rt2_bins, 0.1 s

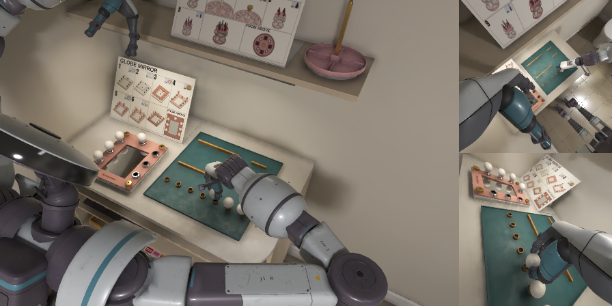R 578 -172 79, 1 0 -100, 72 69 0, 30, tips 21 31 153, 34 83 155, 9 81 154. L 574 153 588, -68 0 -74, -71 27 65, 119, tips 21 14 152, 30 -130 154, 6 -130 154. Base. Camera -89 -512 1017, 65 28 -70, 42 -91 3

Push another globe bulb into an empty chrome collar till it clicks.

0 132 141 133 128 128 128 222 128 128 128 128 128 128 128 128 128 128 128 128 128 128 128 0 128 128 128 128 128 128 128 128 128 128 128 128
